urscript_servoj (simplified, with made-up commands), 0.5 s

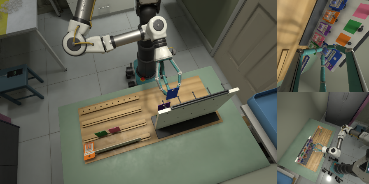R joints 54 31 -98 130 -5 -93 92, 528 19 202, 81 11 -58, 58 8 81, 27, tips 0 -9 200, 22 12 201, -22 12 201. Torso joints 456. Base. Camera 851 -149 889, -44 3 -90, 13 99 -4
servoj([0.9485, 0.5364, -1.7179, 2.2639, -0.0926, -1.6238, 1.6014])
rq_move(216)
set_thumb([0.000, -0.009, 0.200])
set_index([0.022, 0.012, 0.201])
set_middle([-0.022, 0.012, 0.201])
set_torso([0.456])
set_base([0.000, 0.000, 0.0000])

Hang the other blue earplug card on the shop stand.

servoj([0.9615, 0.5183, -1.6914, 2.2128, -0.0751, -1.5860, 1.5872])
rq_move(238)
set_index([0.019, 0.012, 0.200])
set_middle([-0.019, 0.011, 0.200])
set_base([0.000, 0.000, 0.0003])
